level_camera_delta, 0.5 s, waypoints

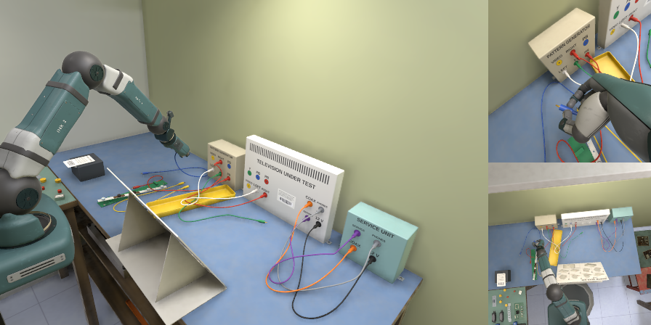R -260 555 1242, -32 59 74, 83 55 -7, 0, tips 18 35 106, 19 55 108, 7 44 63. Base. Camera 720, 2 43 90, 100 -5 0

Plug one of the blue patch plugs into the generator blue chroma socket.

R588518465499537518500t501512494i502490494m500500500 B500500500
